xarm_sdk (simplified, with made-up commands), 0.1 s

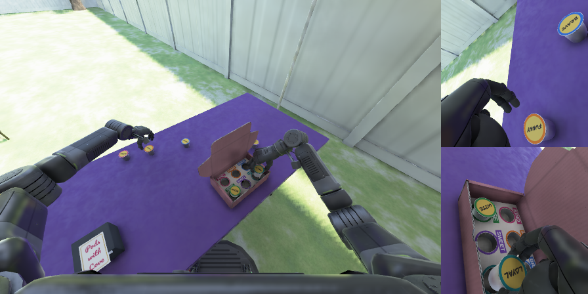R 449 -179 858, 0 0 -100, 3 100 0, 38, tips 15 19 124, 24 72 125, 6 71 125, -10 43 56, -22 42 51. L 615 406 862, 7 24 -97, -95 30 1, 60, tips 16 -9 124, 24 -84 125, 6 -84 125, -10 -40 66, -21 -39 60. Base. Head 0 49. Camera 73 1 1452, 66 0 -75, 0 -100 0
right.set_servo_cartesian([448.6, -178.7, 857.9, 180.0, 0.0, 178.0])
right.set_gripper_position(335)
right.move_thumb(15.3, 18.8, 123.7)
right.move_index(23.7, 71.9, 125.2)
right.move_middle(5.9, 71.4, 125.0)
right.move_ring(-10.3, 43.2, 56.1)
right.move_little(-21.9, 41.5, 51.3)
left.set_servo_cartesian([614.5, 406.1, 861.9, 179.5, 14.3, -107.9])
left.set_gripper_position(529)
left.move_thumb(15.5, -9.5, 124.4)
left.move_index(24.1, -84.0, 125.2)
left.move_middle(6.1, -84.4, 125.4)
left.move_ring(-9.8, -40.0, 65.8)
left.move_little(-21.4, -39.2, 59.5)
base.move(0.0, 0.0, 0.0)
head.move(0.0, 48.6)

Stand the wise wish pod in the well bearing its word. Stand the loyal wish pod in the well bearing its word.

right.set_servo_cartesian([448.4, -179.1, 857.9, 179.9, 0.0, 178.0])
right.set_gripper_position(206)
right.move_thumb(16.0, 27.0, 122.6)
right.move_index(22.3, 66.3, 124.3)
right.move_middle(5.9, 68.3, 124.0)
right.move_ring(-10.6, 42.8, 55.5)
right.move_little(-21.3, 41.1, 51.8)
left.set_servo_cartesian([623.0, 414.0, 857.2, 180.0, 15.1, -108.0])
left.move_thumb(15.6, -9.5, 124.4)
left.move_index(24.1, -84.2, 125.2)
left.move_middle(6.1, -84.6, 125.4)
left.move_ring(-9.8, -40.0, 65.9)
left.move_little(-20.8, -39.2, 58.9)
